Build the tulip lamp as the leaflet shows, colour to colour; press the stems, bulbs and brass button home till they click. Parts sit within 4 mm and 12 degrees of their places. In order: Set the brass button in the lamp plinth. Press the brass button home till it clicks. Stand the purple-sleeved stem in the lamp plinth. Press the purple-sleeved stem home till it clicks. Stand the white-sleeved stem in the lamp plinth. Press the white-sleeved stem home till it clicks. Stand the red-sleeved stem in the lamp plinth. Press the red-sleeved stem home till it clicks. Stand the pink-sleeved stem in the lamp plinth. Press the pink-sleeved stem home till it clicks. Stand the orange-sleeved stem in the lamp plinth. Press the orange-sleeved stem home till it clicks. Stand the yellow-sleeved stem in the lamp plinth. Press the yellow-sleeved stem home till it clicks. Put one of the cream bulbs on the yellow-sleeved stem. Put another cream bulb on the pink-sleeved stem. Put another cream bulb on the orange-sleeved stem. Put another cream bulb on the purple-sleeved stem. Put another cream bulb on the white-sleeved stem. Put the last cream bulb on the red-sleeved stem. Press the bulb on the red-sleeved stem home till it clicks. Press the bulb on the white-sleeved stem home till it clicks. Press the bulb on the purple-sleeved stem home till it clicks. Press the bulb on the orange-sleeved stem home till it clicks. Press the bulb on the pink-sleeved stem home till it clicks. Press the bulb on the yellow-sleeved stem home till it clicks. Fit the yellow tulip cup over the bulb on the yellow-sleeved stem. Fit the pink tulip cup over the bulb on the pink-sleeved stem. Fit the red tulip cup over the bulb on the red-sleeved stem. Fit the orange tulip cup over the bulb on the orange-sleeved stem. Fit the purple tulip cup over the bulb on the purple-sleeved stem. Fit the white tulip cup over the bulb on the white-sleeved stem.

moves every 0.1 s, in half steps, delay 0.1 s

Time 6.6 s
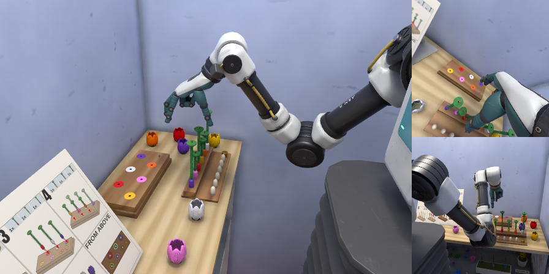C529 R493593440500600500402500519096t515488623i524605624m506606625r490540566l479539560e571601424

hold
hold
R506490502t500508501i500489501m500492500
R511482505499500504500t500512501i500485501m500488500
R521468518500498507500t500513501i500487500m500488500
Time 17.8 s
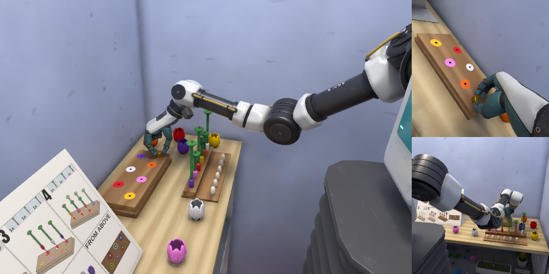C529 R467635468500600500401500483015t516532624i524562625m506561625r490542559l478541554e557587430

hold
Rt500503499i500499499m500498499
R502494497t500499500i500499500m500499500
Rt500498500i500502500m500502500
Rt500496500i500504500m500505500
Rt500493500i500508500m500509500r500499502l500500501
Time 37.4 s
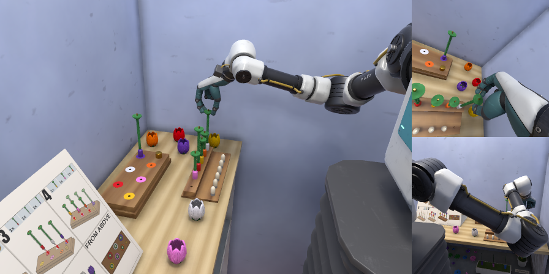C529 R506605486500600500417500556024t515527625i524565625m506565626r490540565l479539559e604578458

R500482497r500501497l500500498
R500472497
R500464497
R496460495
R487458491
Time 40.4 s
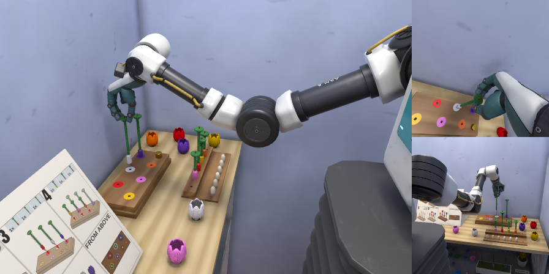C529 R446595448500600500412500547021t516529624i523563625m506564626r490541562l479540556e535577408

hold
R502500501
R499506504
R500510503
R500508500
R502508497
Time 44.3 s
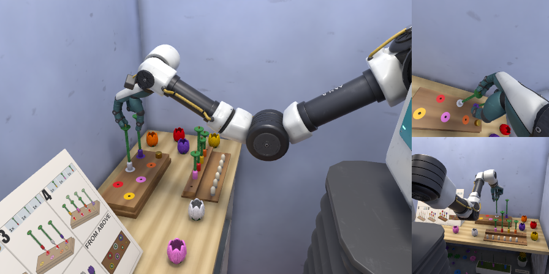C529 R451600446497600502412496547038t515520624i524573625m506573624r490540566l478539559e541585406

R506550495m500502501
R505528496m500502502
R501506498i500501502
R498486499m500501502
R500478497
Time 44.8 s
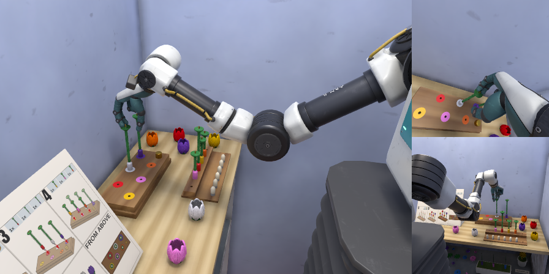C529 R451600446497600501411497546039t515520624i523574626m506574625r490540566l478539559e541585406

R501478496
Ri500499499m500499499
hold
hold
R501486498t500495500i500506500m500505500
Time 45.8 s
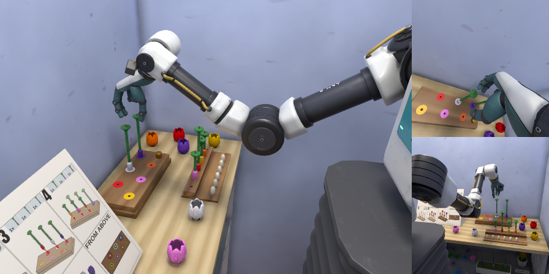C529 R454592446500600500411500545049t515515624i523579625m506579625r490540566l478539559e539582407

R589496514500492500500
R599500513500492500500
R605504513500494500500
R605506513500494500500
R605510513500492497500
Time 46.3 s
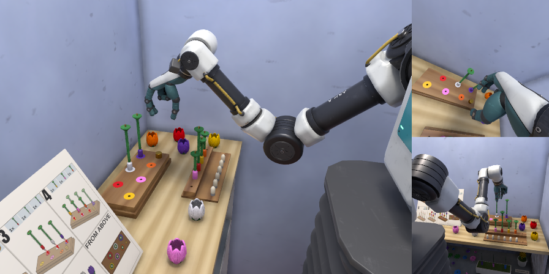C529 R479593450498600500408498539049t515515624i523579625m506579625r490540566l478539559e559596420

R602512513500492497500
R589514511500492497500
R571518505
R542520501498494499500
R520518497
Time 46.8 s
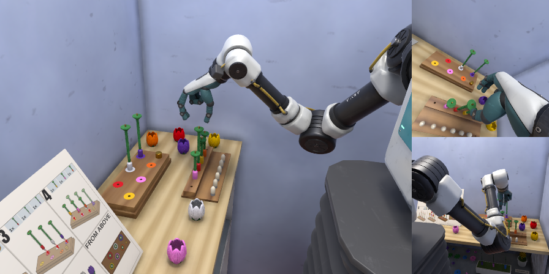C529 R499597453500600500406500534049t515515624i523579625m506579625r490540566l478539559e582597436

R505510496
hold
hold
hold
hold
hold
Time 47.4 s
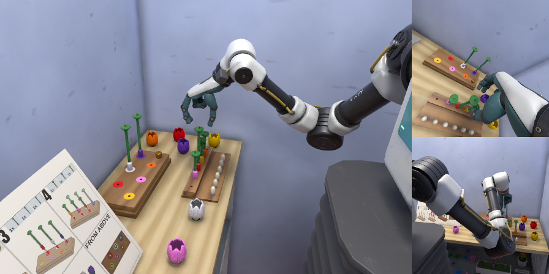C529 R500599453500600500405500533049t515515624i523579625m506579625r490540566l478539559e588597439

hold
R497498498
hold
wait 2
R500506497t500506500i500495500m500495500
R500516497
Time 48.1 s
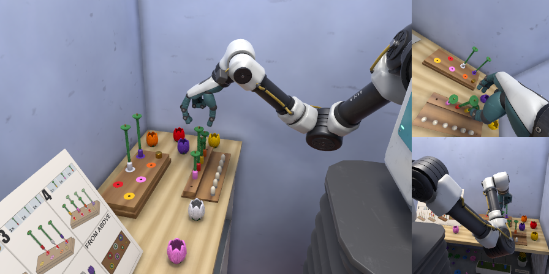C529 R500599453500600500405500533049t515515624i523579625m506579625r490540566l478539559e588597439

R500520497i500495500m500495500
R500518497t500504500i500495500m500495500
R500512497t500504500i500495500m500495500
R500508497t500504500i500495500m500495500
Rt500504500i500494500m500495500
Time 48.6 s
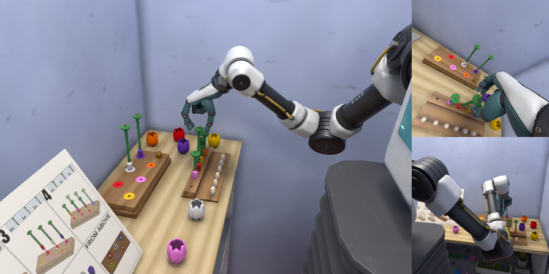C529 R500604453500600500405500533034t515522625i523571626m506571625r490540566l478539559e589599437

Rt499504500i500494500m500495500
Rt499505500i500494500m500495500
Rt499500500i500494500m500495500
Rt500503499i500498499m500499499
Rt501505499m500499499r500500498l501500499
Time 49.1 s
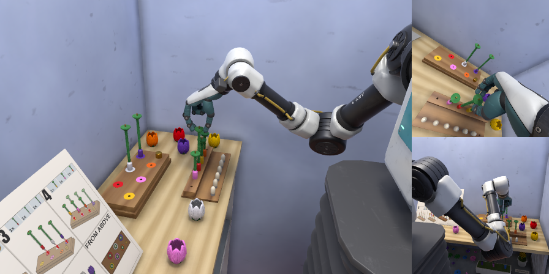C529 R500605453500600500405500533024t515525625i524564626m506565626r490540566l478539559e589599436

R501498498t501508498i500499499m500498499r500500497l501500498
Rt501507499
Rt501505499r500501498l500500498
R501492496
R501482496
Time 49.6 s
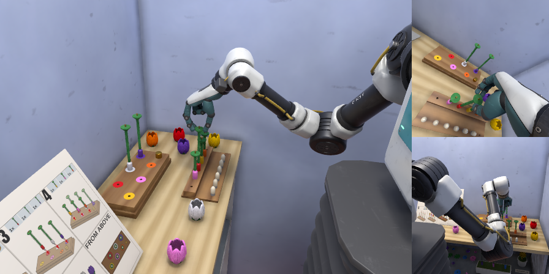C529 R500605453500600500405500533022t515527624i524564625m507565625r490540563l479539557e590599437

R500472497
R500464497
R495460496500498500500
R488460493
R469466485502498501500
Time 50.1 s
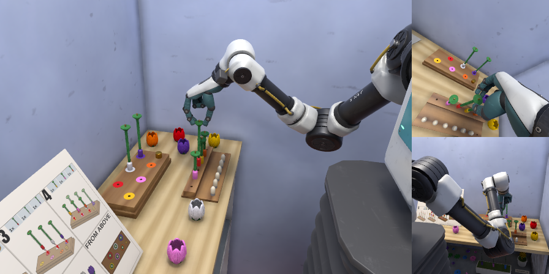C529 R499598453500600500405500532022t516527624i524563625m507564625r490541562l479539556e587597439

R443472473500496500500
R420478464500496500500
R406484458501496498500
R403488456501494498500
R402490455
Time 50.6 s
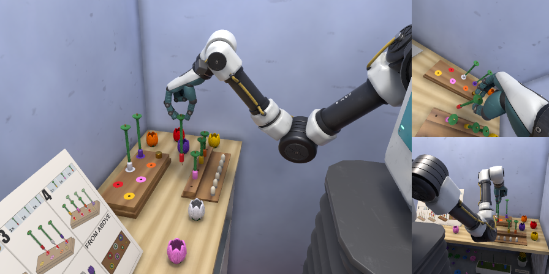C529 R484592447500600500404500529021t516527624i524563625m507564625r490541562l479539556e563597422

R403490456502496501500
R403492456502496501500
R405492457502496501500
R404494454500496503500
R414500459500496503500
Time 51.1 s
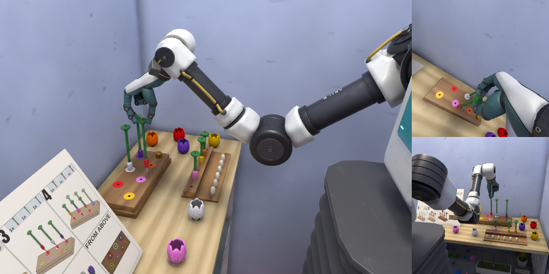C529 R459591436501600500403501525021t516528624i524563625m506564625r490541562l479539556e542586405

R426508465500496503500
R449514475
R475518487
R494514495502500501500
hold
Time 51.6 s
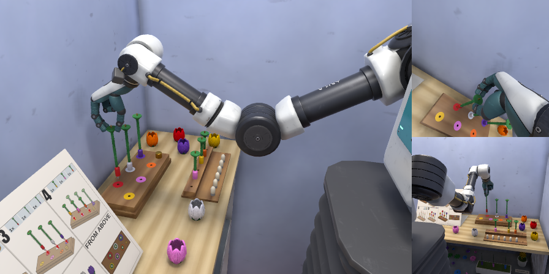C529 R442594428500600500403500522021t516528624i524563625m506564625r490541562l479539556e534577398

hold
R501498498
hold
hold
R500502500t499504499i499497499r500500499l500500499
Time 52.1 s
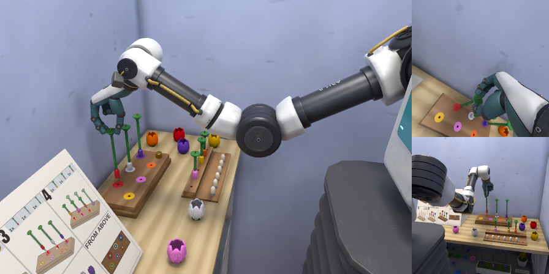C529 R442595428500600500402500522021t516528624i524563625m506564625r490541562l479539556e534578398

R499506502
R499510502
R501510498
R502508497
R502504497
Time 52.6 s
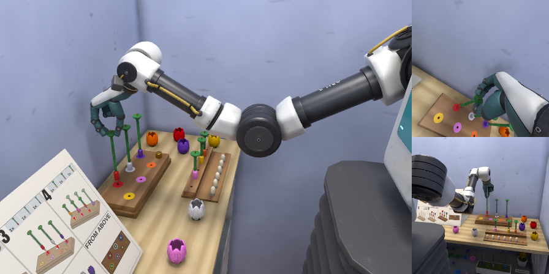C529 R441598429500600500402500522021t515528624i523563625m506564625r490541562l478539556e534578399

R502500497
R502500497
Rt501504500i500499500
hold
hold
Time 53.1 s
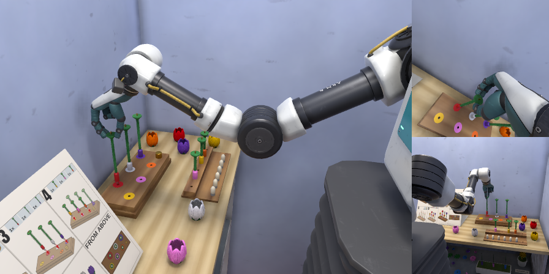C529 R442598429500600501402500522020t515528624i523563625m506564625r490541562l478539556e535579399

R501494498
R501490498
R501486498
R502484497
hold
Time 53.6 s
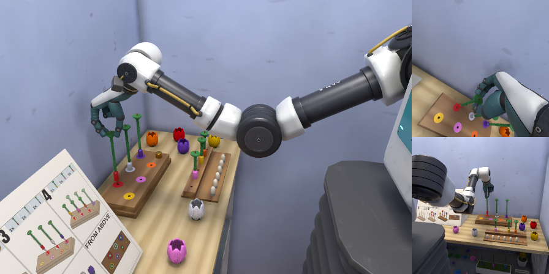C529 R441597429500600500402500522020t515528625i524563625m506564625r490541562l478539556e534578399

hold
hold
hold
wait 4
R507498498
R510502497
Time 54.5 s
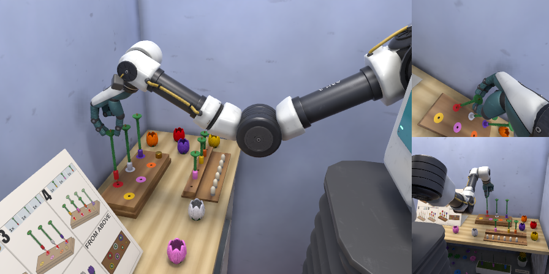C529 R442597429500600500402500522021t515528625i524563625m506564625r490541562l478539556e534578399

R507504498
R504502498
R501504498
R502504497
R502502497
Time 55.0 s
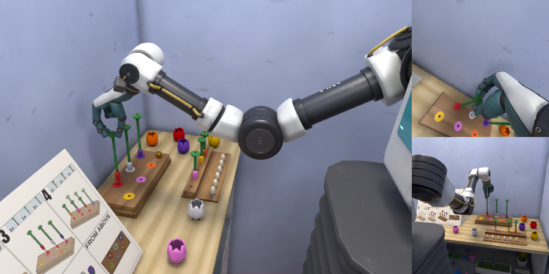C529 R442598429500600500402500522021t515528625i524563625m506564625r490541562l478539556e535579399

hold
hold
R500502497
R498508496
R498510496
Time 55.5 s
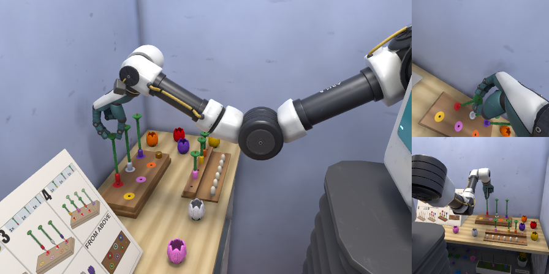C529 R442599429500600500402500522021t515528625i524563625m506564625r490541562l478539556e535580399

R500508497
R502504497
R502500497
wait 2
Rt500502500i500499500
R501494498t501500500i500499500m500499500
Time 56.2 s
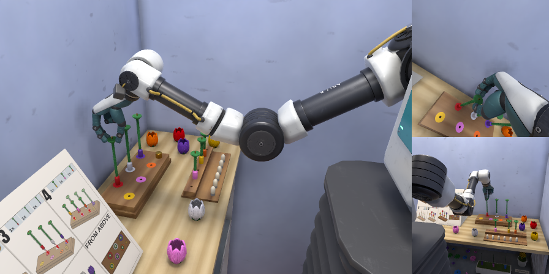C529 R442602429500600500402500522021t515528625i524563625m506564625r490541562l478539556e536580398

Rt500498500i500502500m500502500
Rt500496500i500505500m500505500
R502496497t500491500i500510500m500510500r500500501l500500501
Rt500493500r500500502l500500502
Rm500505500
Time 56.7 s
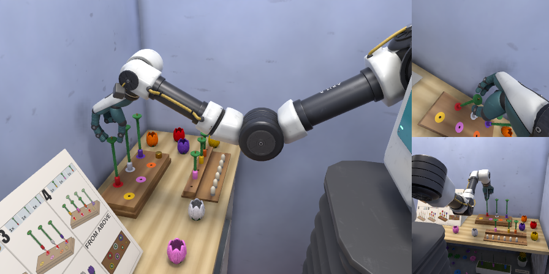C529 R442601429500600500402500522034t515522625i524570625m507571625r490541562l478539556e536580398

Rt500499500r500500502
Rr500500502l501500502
Rr500500502
R502488497
R504476498
R514472495
R529484491
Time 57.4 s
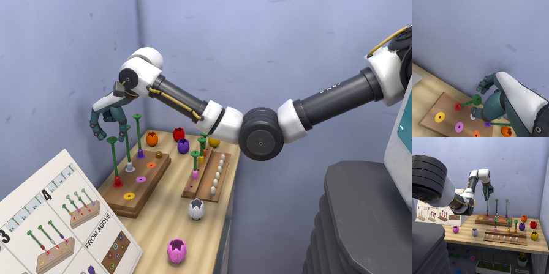C529 R442600429500600500402500522040t515519625i524573625m507574625r490541565l479539559e535580398

R533496489
R520504493
R511510495
R505520496
R505526496
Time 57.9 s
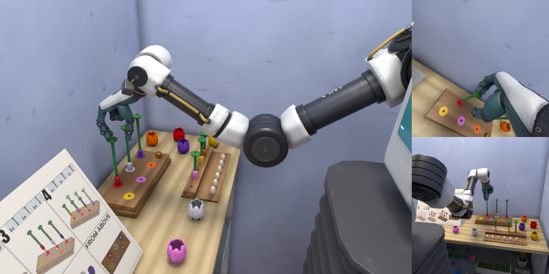C529 R447599427500600500402500522040t515519625i524573625m507574625r490541566l479539559e538584397

R507536498498500499500
R508548496i500501500
R510558497i500502501
R507550498
R504528498m500502502
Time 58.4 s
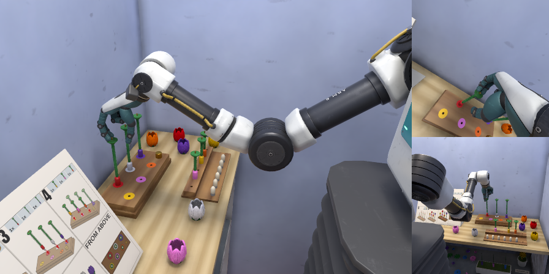C529 R447601427494600501403494522039t515519625i524573624m506573624r490541566l479539559e540586397

R501506498
R498486499i500501501
R500478497i500501501
R501478496
Ri500499500m500499500
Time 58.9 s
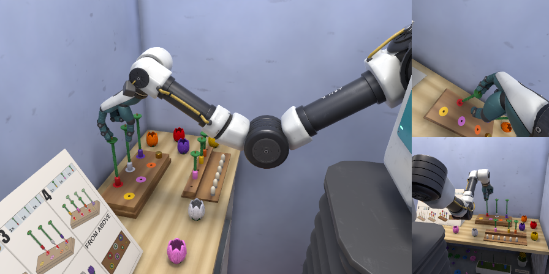C529 R447599428499600500403499522041t515519625i524575626m506575626r490541566l479539559e538584398

Ri500499499
hold
R501494498t500496499i500505499m500504499
R500484500t500495499i500505500m500505499
R503474500
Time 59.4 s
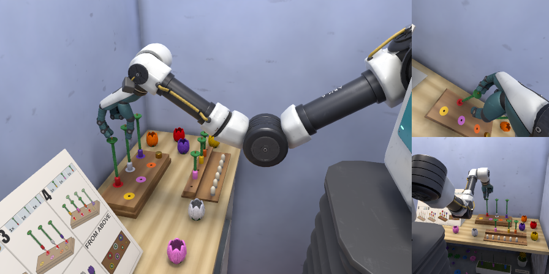C529 R447598427500600500402500522041t515519625i524575625m506575626r490541566l479539559e538583398

R510470500t500498500m500502500
R523476502
R549492511500498500500
R575510520
R593524526
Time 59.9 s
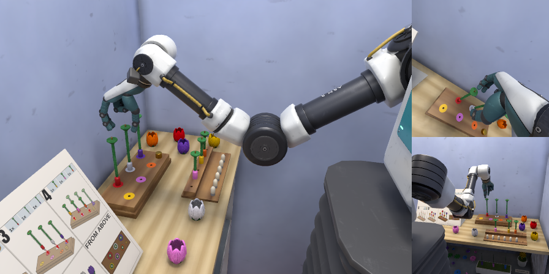C529 R452593429500600500402500522050t515514624i524579625m506579625r490541566l479539559e539584399

R599530528500498500500
R601534527
R603536526
R601538525
R600540526
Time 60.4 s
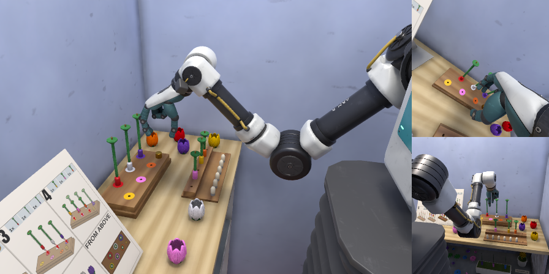C529 R476601436499600500402499521050t515514624i524579625m506579625r490541566l479539559e559600409

R589540524500498497500
R576540518
R549534511
R525526503
R507512498
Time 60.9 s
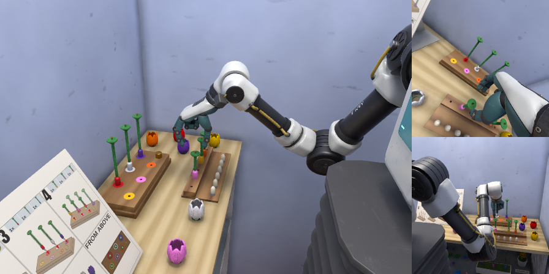C529 R497612442500600500402500520050t515514624i524579625m506579625r490541566l479539559e586606423

hold
R498498499
hold
hold
hold
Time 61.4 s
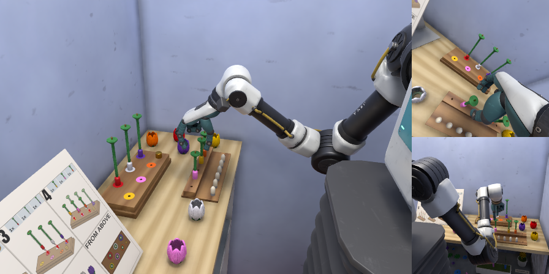C529 R498614443500600500402500520050t515514624i524579625m506579625r490541566l479539559e588606424

hold
R500498497
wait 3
R500508497t500506500i500495500m500495500
R500516497502498501500
R500522497i500495500m500495500
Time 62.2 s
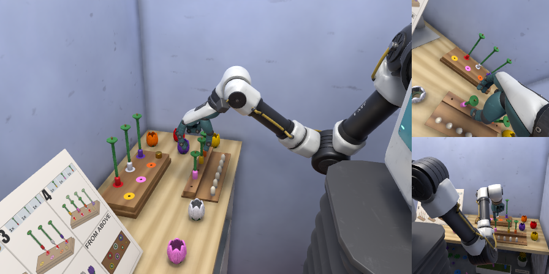C529 R497615443500600500402500520045t515517624i524576625m506577625r490541566l479539559e588606424

R500518497t500504500i500495500m500495500
R500514497t500504500i500495500m500495500
R500508497i500495500m500495500
Rt500504500i500495500m500495500
Rt500504500i500495500m500495500
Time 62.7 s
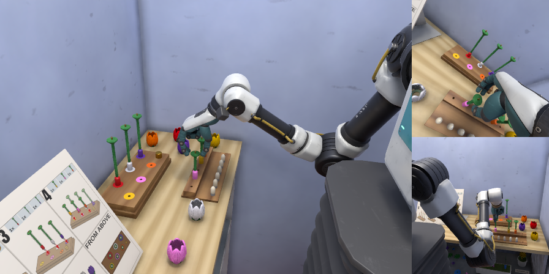C529 R497620443500600500402500519031t515523624i524569625m506569625r490541566l479539559e590607422

Rt500504500i500495500m500495500
Rt500504500i500495500m500495500
Rt500501500i500499500m499500500
Rt500504499i500499499m500499499r500500499l500500499
Rm500500499r500500498l500500498
R500494497t500506499i500497499m500497499r500500497
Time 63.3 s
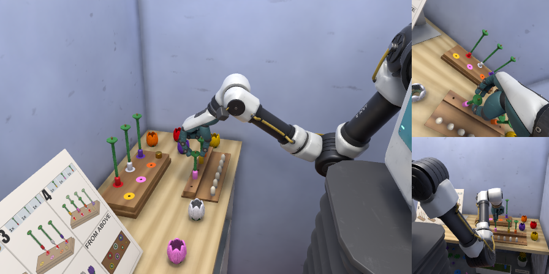C529 R497619443500600500402500519025t515525625i524564626m506565625r490541565l479539559e590607422

R500484497t500505499l500500498
R500472497r500500498
R501462498
R495460496
R486464495500502500500
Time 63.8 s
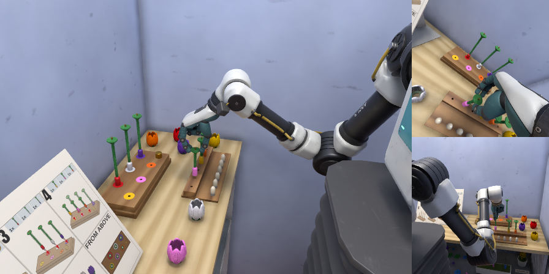C529 R497615442500600500402500519023t515527624i524564625m506564625r490541562l479539556e588607423

R467472491
R441478486
R417482481
R405486477
R401488477500502500500
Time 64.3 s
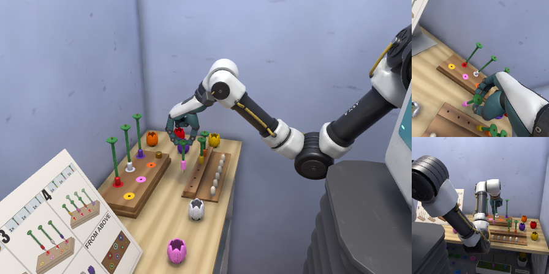C529 R486609440500600500402500520022t515527624i524563625m506564625r490541562l479539556e572605416

R399488478
R410492481
R422498485502502501500
R443506490
R466512495
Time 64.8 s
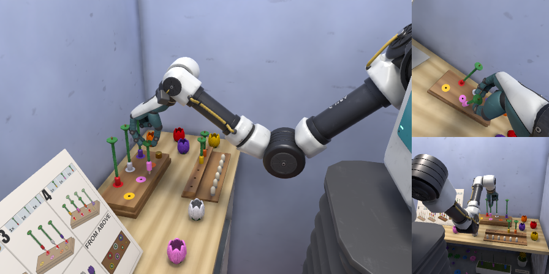C529 R462608435501600500402501521022t515527624i524563625m506564625r490541562l479539556e551595405

R488510499500502503500
R498504499
hold
hold
hold
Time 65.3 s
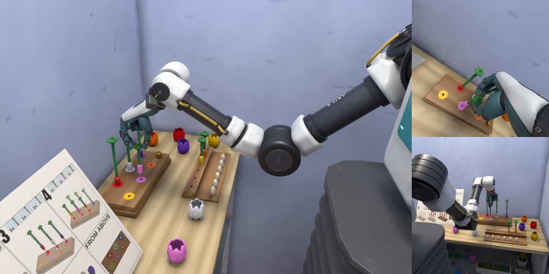C529 R457610435500600500402500522022t515527624i524563625m506564625r490541562l479539556e548593403

hold
R502502501
R502506504
R500510503
R500510500
R501508498
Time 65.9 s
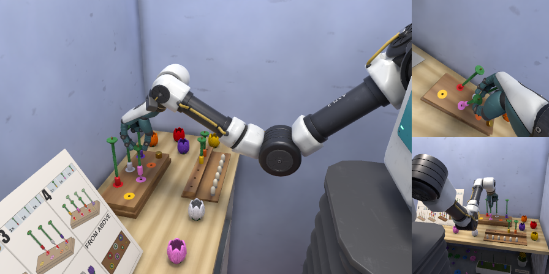C529 R457612436500600500402500522022t515527624i524563625m506564625r490541562l479539556e549594404

R502506497
hold
hold
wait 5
R502500497
R504506495
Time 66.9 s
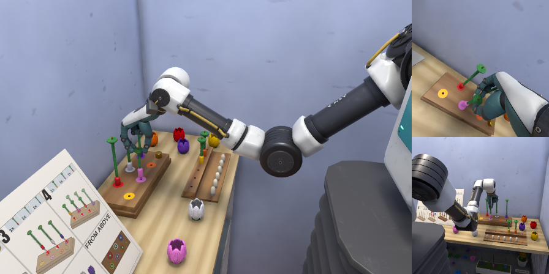C529 R457614436500600500402500522022t515527624i524563625m506564625r490541562l479539556e550594404

R504510495
R502510497
hold
hold
Rt502504499i499498500
